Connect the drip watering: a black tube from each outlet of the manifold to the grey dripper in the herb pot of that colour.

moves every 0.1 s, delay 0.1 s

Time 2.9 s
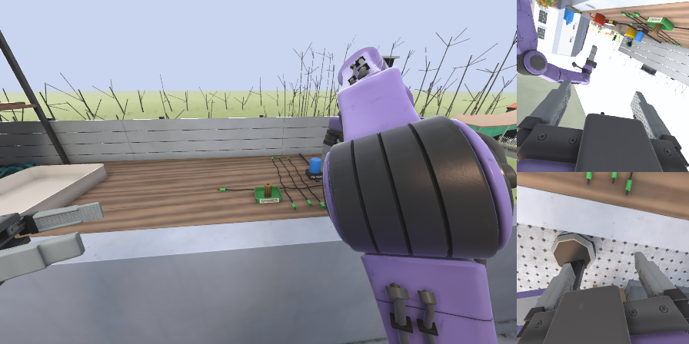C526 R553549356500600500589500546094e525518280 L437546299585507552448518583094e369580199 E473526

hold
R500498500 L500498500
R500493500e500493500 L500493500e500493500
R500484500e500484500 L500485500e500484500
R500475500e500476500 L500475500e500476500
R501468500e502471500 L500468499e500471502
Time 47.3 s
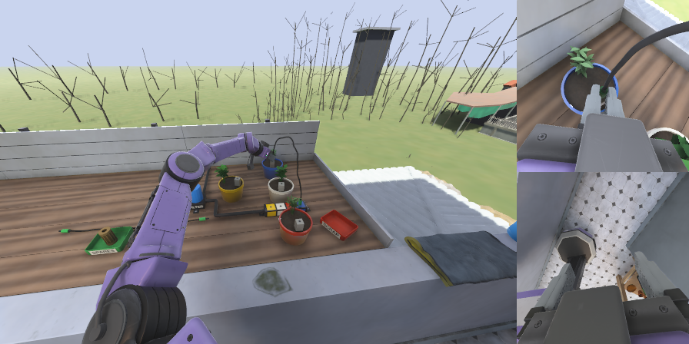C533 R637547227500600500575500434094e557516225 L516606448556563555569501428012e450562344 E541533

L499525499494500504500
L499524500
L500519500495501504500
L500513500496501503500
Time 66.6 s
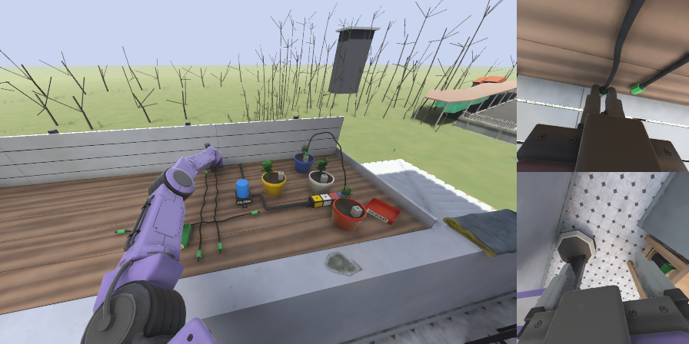C533 R637547226500600500575500434094e557516223 L436629462484572567403503475012e437570342 E541533

L538447466491497483500
L541449463490496482500e479464482
L543449462491495481500e481467482
L543450461491494481500e485470483
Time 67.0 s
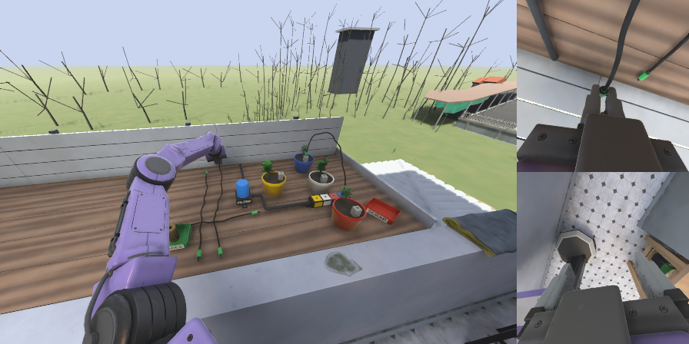C533 R637547226500600500575500434094e557516224 L447613452496579561406517471012e430558337 E541533

L544450461491492480500
L546452461491490480500
L549455461491489480500
L552459462492488480500
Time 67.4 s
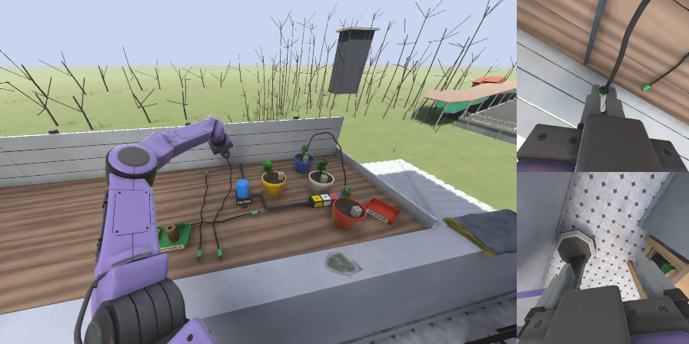C533 R637547226500600500575500434094e557516224 L459599442507584554413532462012e427552333 E541533

L555464463492486480500
L556470465491485481500
L558475466491484482500
L559481468491484482500
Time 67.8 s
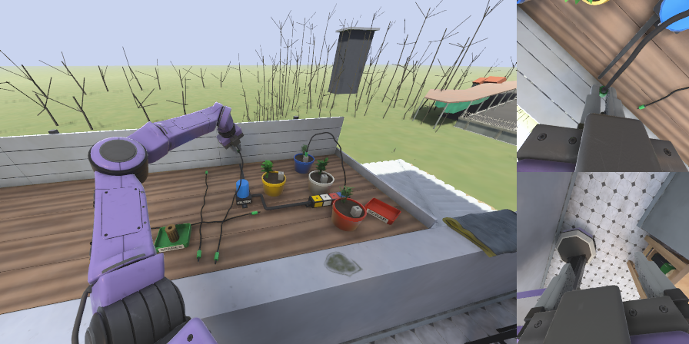C533 R637547226500600500575500434094e557516224 L476587430518585549428545448012e426546330 E541533

L560486469491483483500
L561491471491483483500
L562496472491483484500
L563500473490483484500e525489502
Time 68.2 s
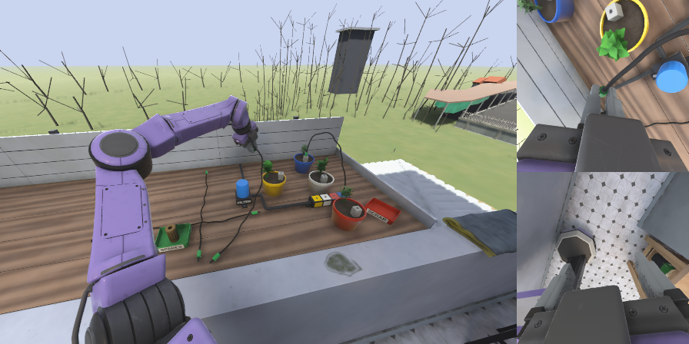C533 R637547226500600500575500434094e557516224 L494582421525586545448551432012e430542329 E541533

L563503474489483485500
L564506476488483485500
L564509477488484485500
L565513479487484485500
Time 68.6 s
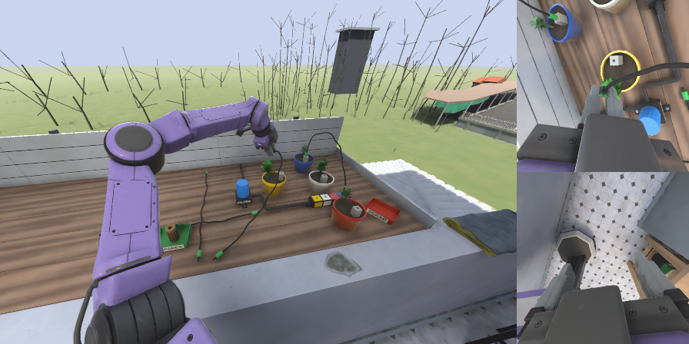C533 R637547226500600500575500434094e557516224 L517583412532586540474549417012e442538330 E541533

L565516481487485484500
L565520483486486484500
L565523485486487484500
L566527487485488483500
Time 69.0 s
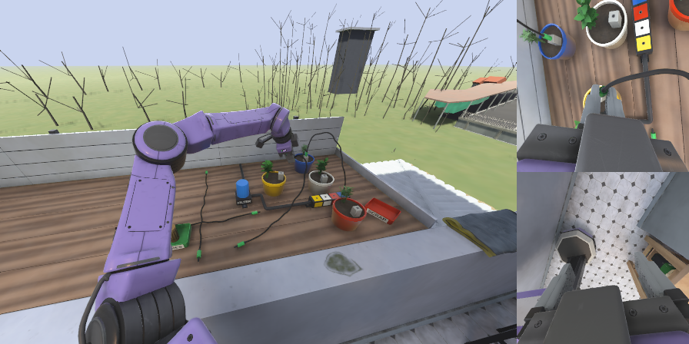C533 R637547226500600500575500434094e557516224 L537588406540585534496539408012e453541334 E541533

L567530489485489483500
L567533491484491482500
L567534492484492482500
L565534494485494481500
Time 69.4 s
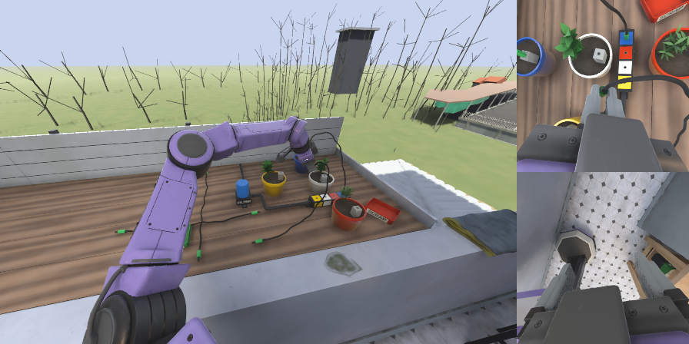C533 R637547226500600500575500434094e557516224 L558597402551582525512522403012e466549338 E541533

L562533494486495481500
L552528496489497483500
L540522497491498486500
L524513499
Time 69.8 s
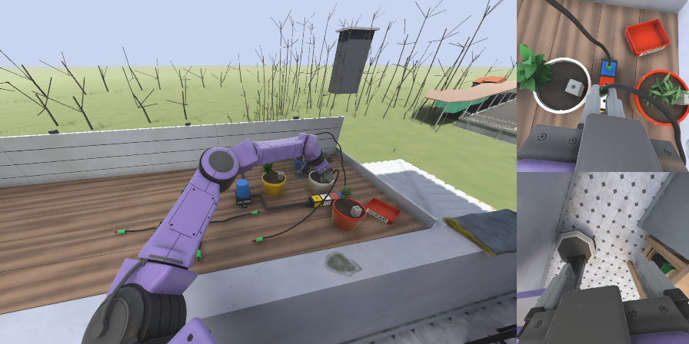C533 R637547226500600500575500434094e557516224 L576606400564575517519506402012e475558339 E541533

hold
hold
L500500500
hold
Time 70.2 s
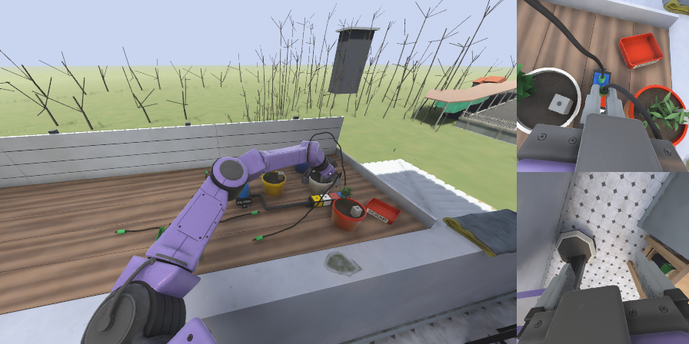C533 R637547226500600500575500434094e557516224 L582610400569571514520500402012e479564340 E541533

hold
L500510501
L501519501
L501530501
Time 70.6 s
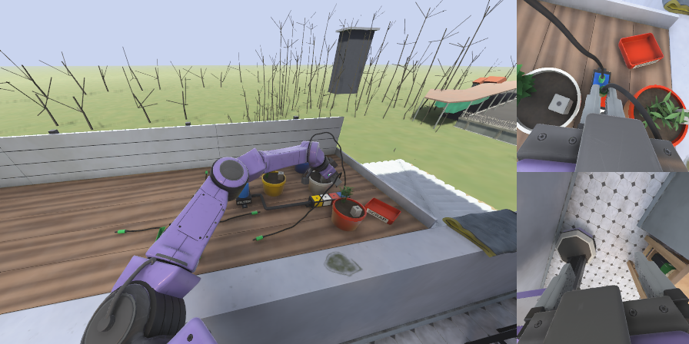C533 R637547226500600500575500434094e557516224 L582610400569571514520500402012e479564340 E541533

L501533501
L501531500
L500523500
L500514499
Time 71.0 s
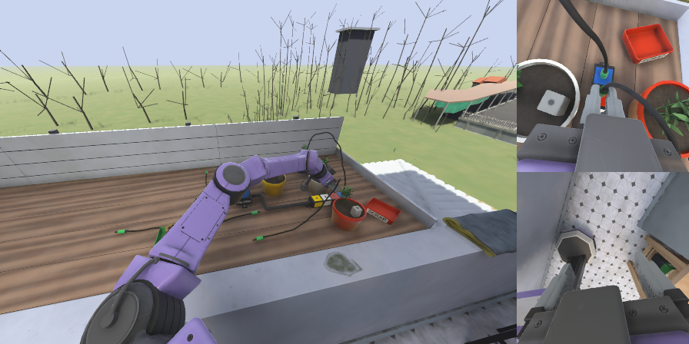C533 R637547226500600500575500434094e557516224 L582620400569571514520500402012e479569341 E541533

hold
hold
hold
hold
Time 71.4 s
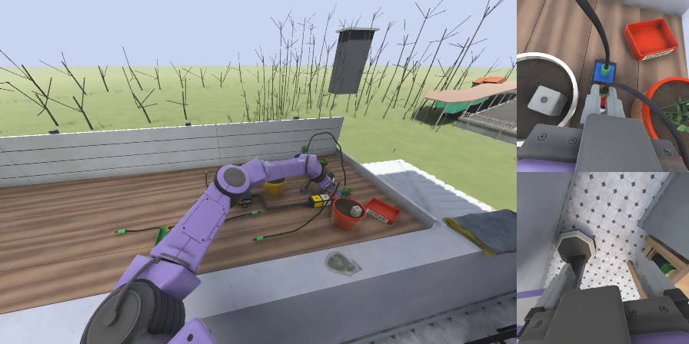C533 R637547226500600500575500434094e557516224 L582623400569570515520500402012e479570341 E541533

L500507500
L500512500500500502500
L500517500
L499521500499500504500
L499524501
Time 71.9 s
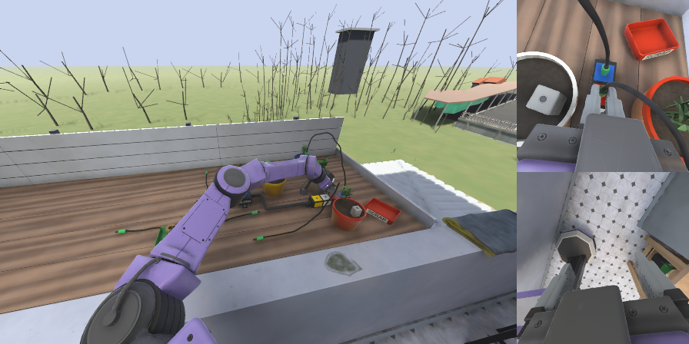C533 R637547227500600500575500434094e557516224 L583624401570570515521501402012e480571342 E541533

L498525501
L499526501498501505500
L500526501
L500526501
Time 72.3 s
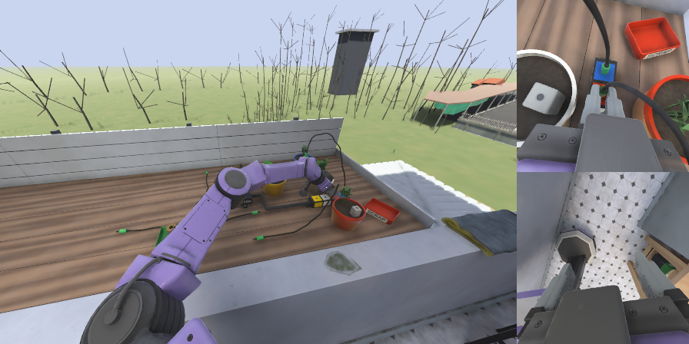C533 R637547227500600501575500434094e557516226 L583625402570569516521501402012e481573343 E541533

L499527501
hold
L499522501
L499516501498500505500
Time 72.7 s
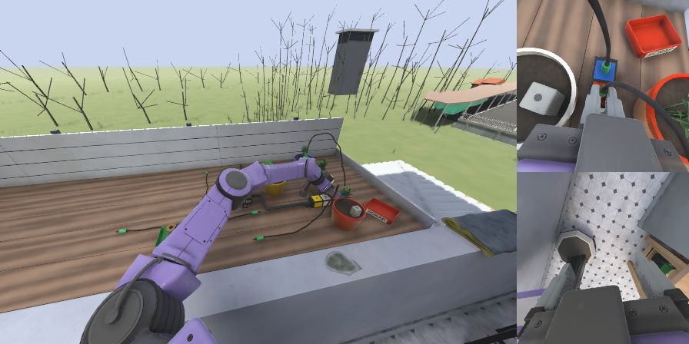C533 R637547227500600500575500434094e557516225 L583626402570570515520501402012e481573343 E541533

L500510501498500504500
L500504501499500502500
L500499501499500501500
L500497501
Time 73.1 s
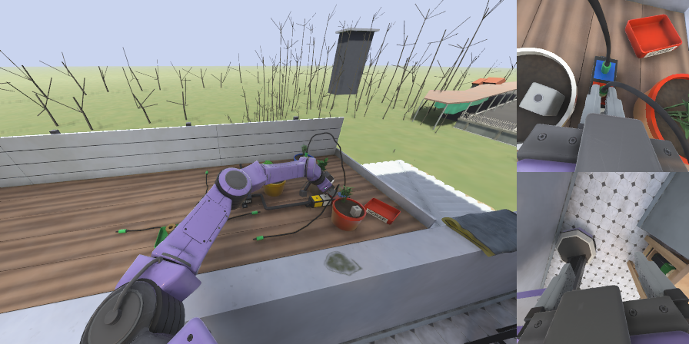C533 R637547227500600500575500434094e557516224 L583625401570570515520500402012e480572342 E541533

hold
hold
hold
L500499501
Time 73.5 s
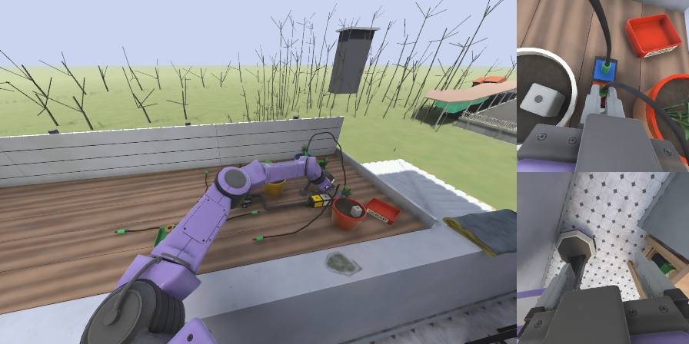C533 R637547226500600500575500434094e557516223 L582625400569571514520500402012e480572341 E541533

L498499500501500500512
L489497499
L478495496500500501520
L465494490499500505500e466473504
L456493484498499510500
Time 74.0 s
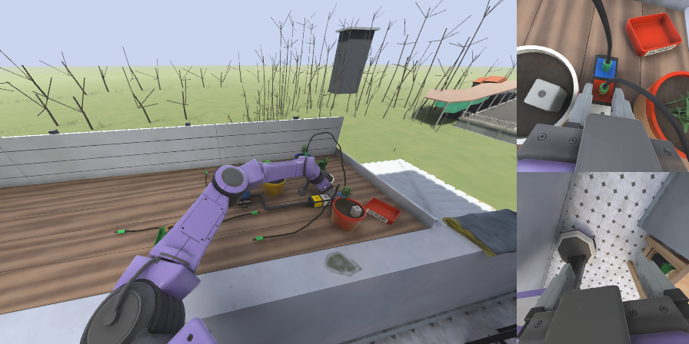C533 R637547226500600500575500434094e557516224 L579625400569571514520500402032e474568342 E541533

L456494478497499516500
L458497475495499521500
L462498474495500524500
L463499474494500526500
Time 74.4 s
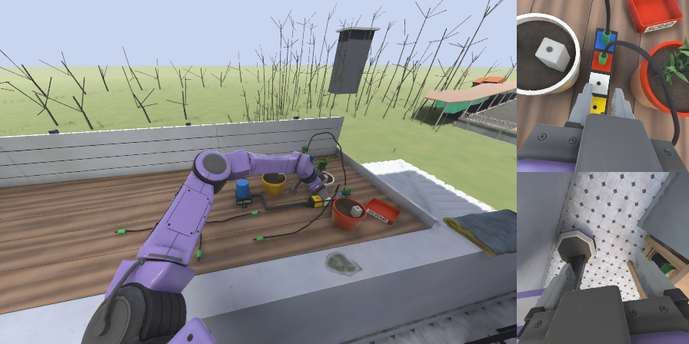C533 R637547226500600500575500434094e557516224 L567623394559580513521500402032e468559341 E541533

L464499474494500527500
L463500474494499527500
L463500473494499527500
L463500473495499527500
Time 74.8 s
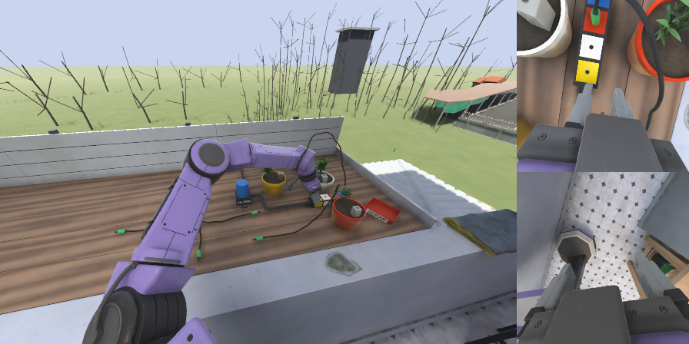C533 R637547226500600500575500434094e557516224 L554623385532594507521500402032e469548337 E541533

L463500473494499527500
L463500473494500527500
L463499473494500527500
L463499473494500527500
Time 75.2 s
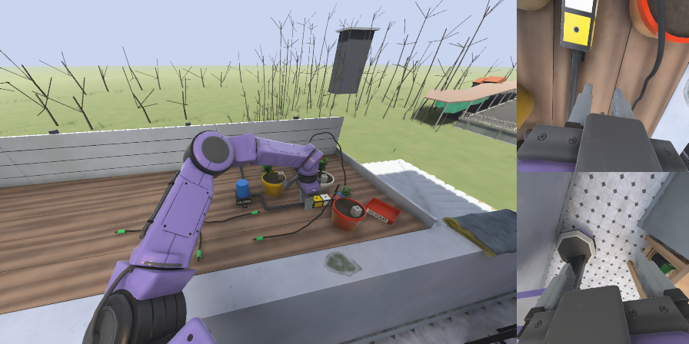C533 R637547226500600500575500434094e557516224 L544623378508600502522500402032e472544334 E541533

L463499473494500526500
L463500472494499526500
L464500472494499526500
L464500473494499527500
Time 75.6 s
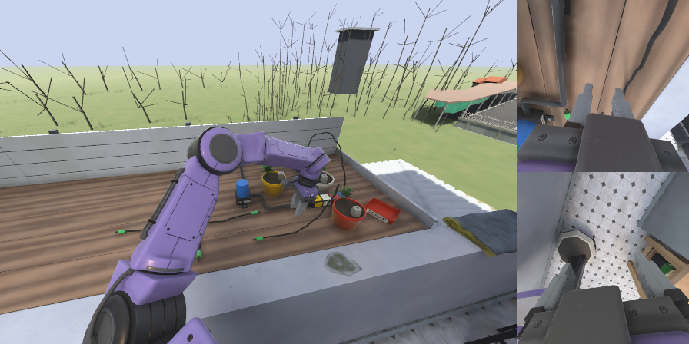C533 R637547226500600500575500434094e557516224 L531623368477597495522500402032e478540329 E541533

L464501473494499527500
L465501473494500527500
L466501473494500526500
L467500474494500525500
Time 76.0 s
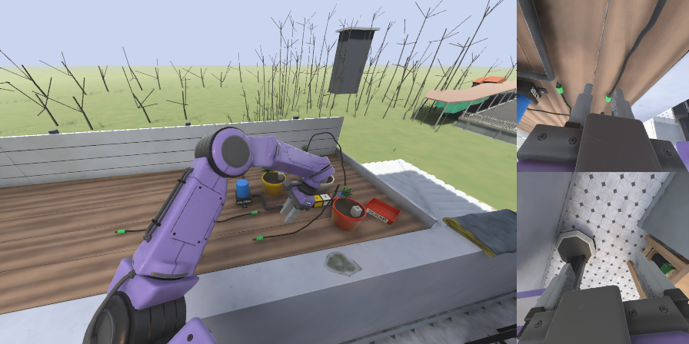C533 R637547226500600500575500434094e557516224 L521623361454588489523500403032e482539326 E541533

L472500479495499521500
L479500483496499517500e517501490
L487500490
hold
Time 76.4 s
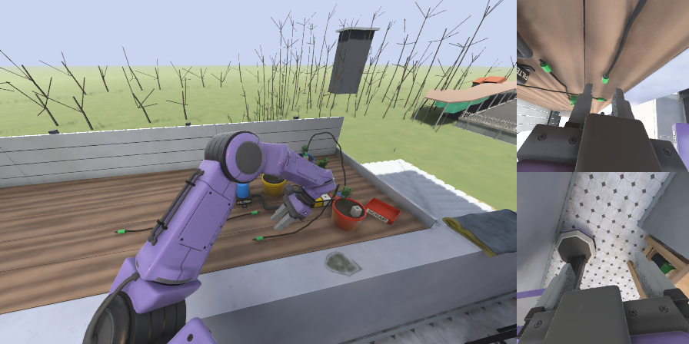C533 R637547226500600500575500434094e557516224 L512623354435574484523500403032e488539323 E541533

hold
hold
hold
hold
L494505498
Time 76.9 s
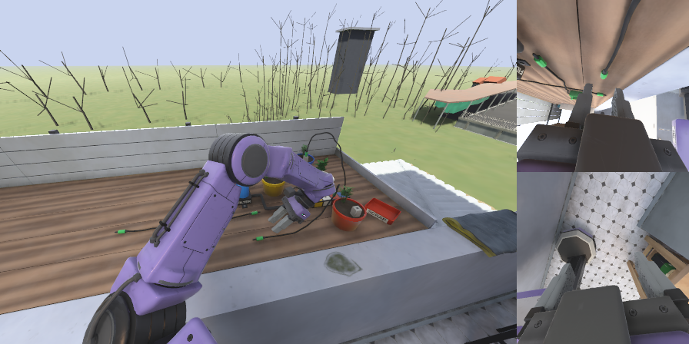C533 R637547226500600500575500434094e557516224 L510623353432571483524500403032e490539322 E541533

L487510496
L478517494
L473521493500500501500
L474523494
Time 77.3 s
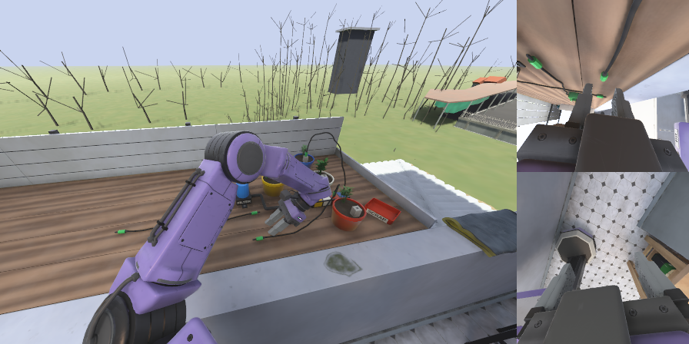C533 R637547226500600500575500434094e557516224 L505627351431571483524500403032e486538324 E541533

L479523495
L486520496
L492517497
L496511499
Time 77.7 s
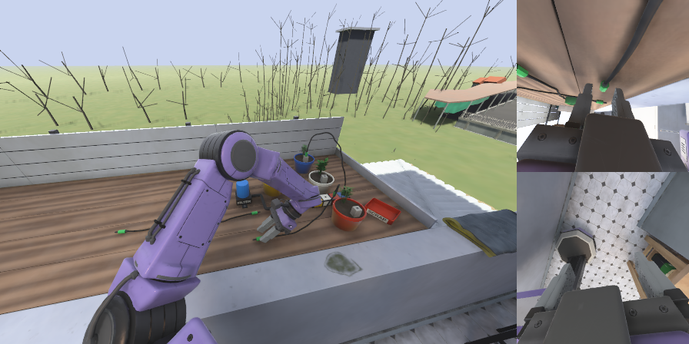C533 R637547226500600500575500434094e557516224 L500634350431570483524500403032e484540326 E541533

hold
L499502500
L499501500500500500468
hold
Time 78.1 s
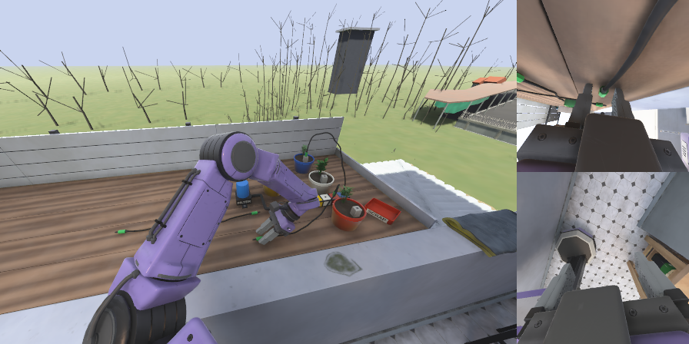C533 R637547226500600500575500434094e557516224 L499635350431570483524500403027e484541327 E541533

hold
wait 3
L504491503500501499500
L509480505501501498500
L519464507502501494500
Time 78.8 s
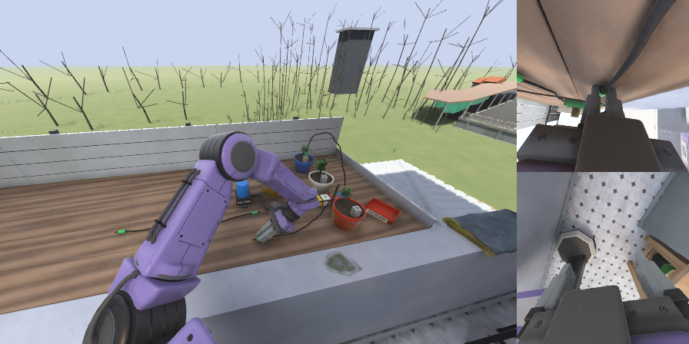C533 R637547226500600500575500434094e557516224 L499635350431570483524500403012e484540327 E541533

L527453506503501489500
L534447505504502483500
L538445504504503478500
L540446503504503476500
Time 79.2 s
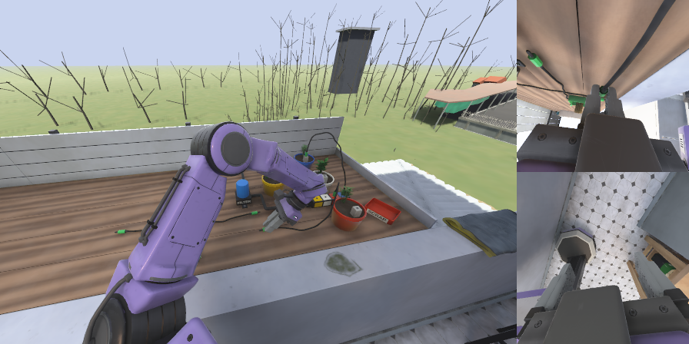C533 R637547226500600500575500434094e557516224 L506623352438577486522501402012e481534323 E541533

L541448503504503475500
L543452503504503475500
L544456503505503475500
L545462503505503475500
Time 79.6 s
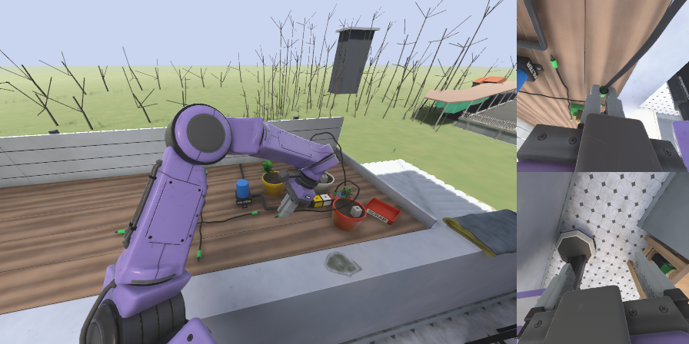C533 R637547226500600500575500434094e557516224 L521605353463593493518500402012e471526319 E541533

L546468503504503474500
L548475503504503474500e488500502
L549482503503503474500e490503505
L550488503503503474500
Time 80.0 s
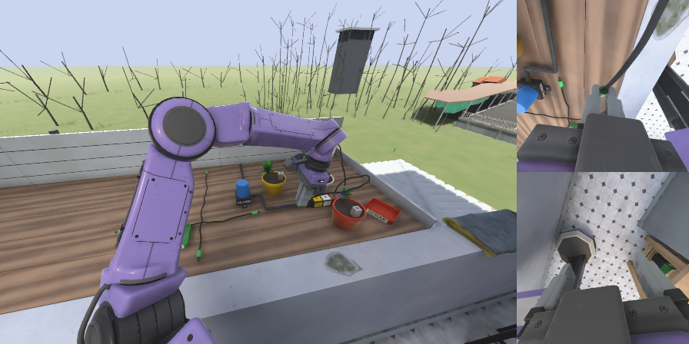C533 R637547226500600500575500434094e557516224 L534595354486599498515500401012e467526319 E541533

L552493503503503474500
L552497504503503474500
L552499505503503474500
L551501507503503474500
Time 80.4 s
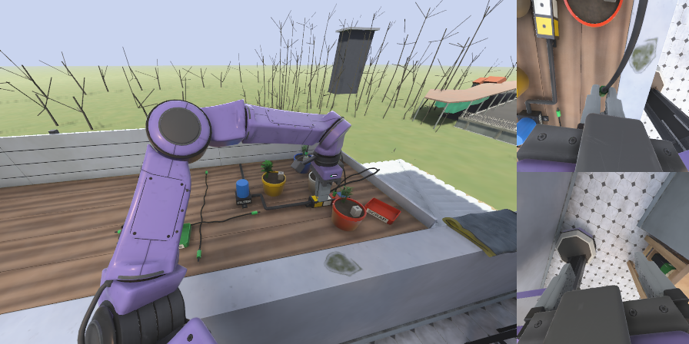C533 R637547226500600500575500434094e557516224 L550592355514599502512500401012e465528322 E541533

L551501508502503473500
L551502510502503473500
L550502511502503473500
L548502512502503474500
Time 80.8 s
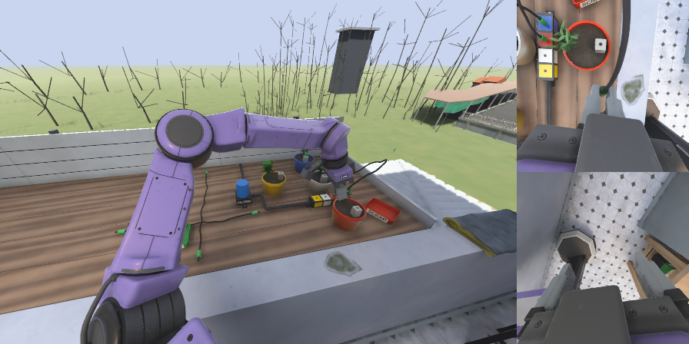C533 R637547226500600500575500434094e557516224 L568592358544590503508500400012e465535328 E541533

L545502513501503475500
L538502512501502479500
L529502510501502484500
L518502506501501490500
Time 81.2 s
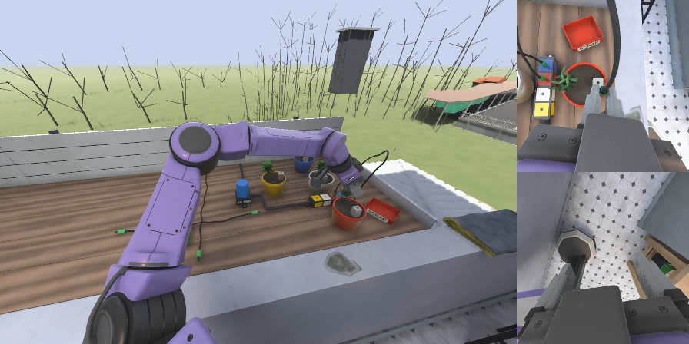C533 R637547226500600500575500434094e557516224 L582592362565576503505500400012e467542333 E541533

hold
hold
L501500500500500499500
hold
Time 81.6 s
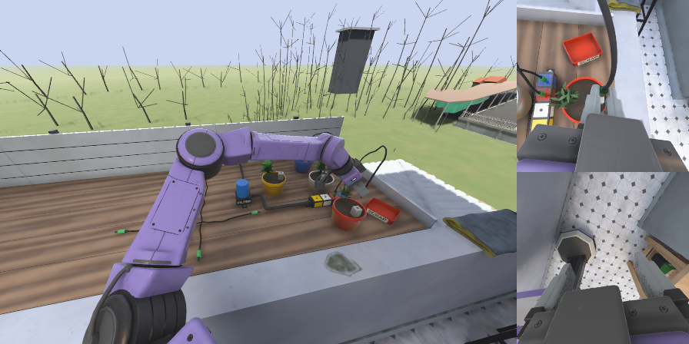C533 R637547226500600500575500434094e557516224 L585592363570571503504500400012e467544335 E541533

hold
L500510500
L500519500
L501530499
L501533500
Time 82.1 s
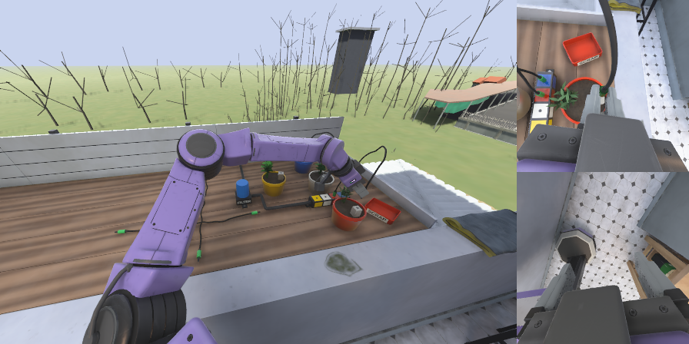C533 R637547226500600500575500434094e557516224 L585595363570571503504500400012e468545335 E541533

L501529500
L500523500
L500513499
hold
